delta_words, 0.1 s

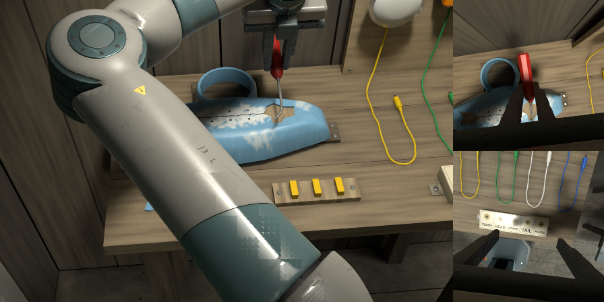R 530 617 577, 0 100 0, 100 0 7, 128. L 77 634 762, -2 97 26, 100 0 7, 22. Camera 770, -2 76 65, 100 2 0

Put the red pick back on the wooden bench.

R right 0 L right 7 down 2 near 3 tipnear 1 close 22
